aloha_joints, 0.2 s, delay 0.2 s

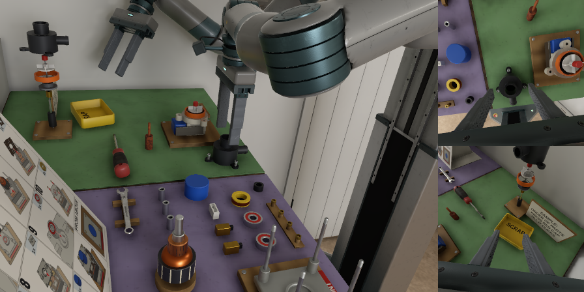R joints 23 22 8 99 47 -95 144, 674 -344 134, 47 40 -78, 64 -77 0, 54. L joints 69 11 -97 111 66 -88 103, 431 -48 79, 1 0 -100, 0 -100 0, 80. Torso joints 870. Base. Camera 734 712 484, -31 -82 -48, -95 30 10
[1.208, 0.187, -1.698, 1.943, 1.160, -1.531, 1.791, 0.62, 0.407, 0.391, 0.147, 1.728, 0.816, -1.657, 2.516, 0.42, 0.870, 0.000, 0.000, 0.000]

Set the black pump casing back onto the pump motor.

[1.153, 0.186, -1.735, 1.890, 1.095, -1.489, 1.764, 0.62, 0.406, 0.391, 0.148, 1.728, 0.816, -1.657, 2.515, 0.42, 0.870, 0.000, 0.000, 0.000]
